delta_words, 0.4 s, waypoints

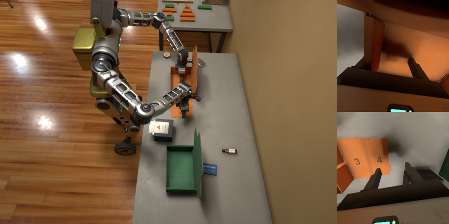R 100 1033 662, 1 100 -7, 16 -7 -98, 65. L 108 1103 1021, 0 100 0, -1 0 -100, 88. Base. Camera 1117, 1 84 54, 100 -1 0

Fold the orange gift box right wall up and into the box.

R down 14 near 39 tipnear 2 cw 10 L down 13 near 1 tipaway 2 open 1 B499500500
